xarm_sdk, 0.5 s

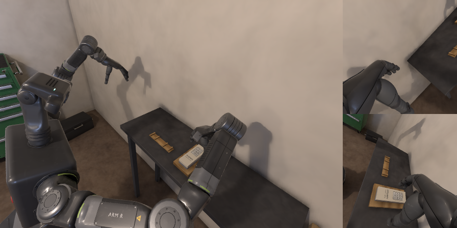R 558 -304 1030, 0 0 -100, 30 95 1, 85, tips 15 -3 124, 24 97 125, 7 97 125, -10 40 66, -22 39 59. L 472 284 1122, 0 0 -100, -99 17 0, 96, tips 15 12 123, 21 -106 124, 4 -106 125, -13 -107 122, -28 -104 102. Base. Camera 142 -584 1540, 54 61 -58, 78 -63 6
right.set_servo_cartesian([557.9, -304.1, 1029.5, 179.7, 0.1, 162.6])
right.set_gripper_position(750)
right.move_thumb(14.7, -3.0, 124.3)
right.move_index(23.7, 96.5, 125.4)
right.move_middle(6.7, 96.9, 125.1)
right.move_ring(-9.7, 40.5, 65.8)
right.move_little(-21.5, 39.2, 59.4)
left.set_servo_cartesian([471.5, 283.7, 1122.2, -179.9, -0.1, -99.9])
left.set_gripper_position(850)
left.move_thumb(15.0, 12.0, 123.1)
left.move_index(21.1, -105.7, 124.2)
left.move_middle(4.0, -106.2, 125.3)
left.move_ring(-12.5, -106.9, 121.5)
left.move_little(-28.1, -104.4, 102.2)
base.move(0.0, 0.0, 0.0)

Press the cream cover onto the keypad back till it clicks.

right.set_servo_cartesian([552.8, -310.8, 1038.8, 179.8, 0.0, 160.9])
right.move_thumb(14.7, -2.9, 124.3)
right.move_index(23.7, 96.7, 125.4)
right.move_middle(6.6, 97.1, 125.1)
right.move_ring(-9.8, 40.7, 65.1)
right.move_little(-21.4, 39.2, 59.4)
left.set_servo_cartesian([472.1, 283.9, 1121.8, -179.9, 0.0, -99.9])
base.move(-0.2, 0.0, 0.0)
